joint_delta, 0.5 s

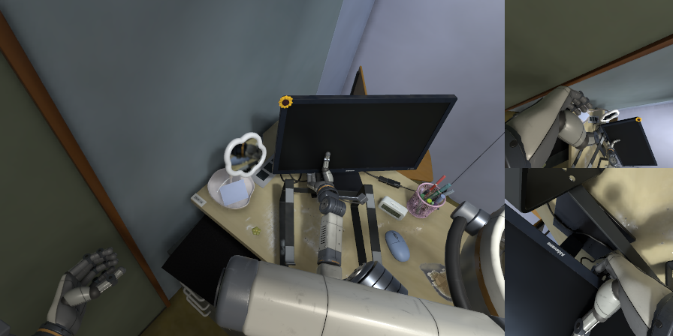R joints 7 4 53 86 21 -29 150, 413 -581 137, 76 -61 24, 15 -20 -97, 63, tips 16 -38 104, 20 35 105, 5 44 100, -11 42 101, -22 44 101. L joints 62 79 -71 113 151 -25 35, 443 120 378, -5 -100 -1, -92 4 39, 47, tips 15 -16 124, 21 -77 125, 4 -78 125, -12 -78 122, -27 -81 110. Torso joints 610. Camera 117 101 1038, 39 -43 -81, -68 -73 6

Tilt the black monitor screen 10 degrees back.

R523489519559434365534485t498503503i499492492m499494491r500498497l503493496 L496502502500507498492499t500501500i500500500m500500500r500500500l500500500
